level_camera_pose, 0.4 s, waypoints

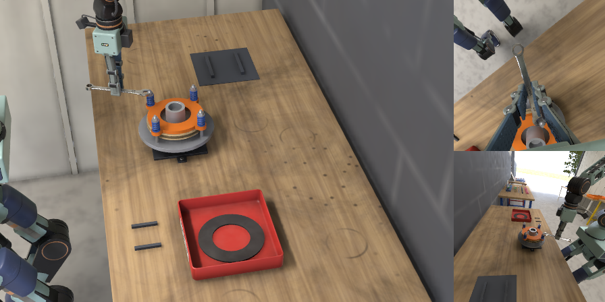R -292 1093 1621, 0 100 1, 18 -1 98, 12. Base. Camera 1231, 0 63 78, 100 1 0
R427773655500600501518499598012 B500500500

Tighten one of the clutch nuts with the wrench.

R429774655500600501519500598000
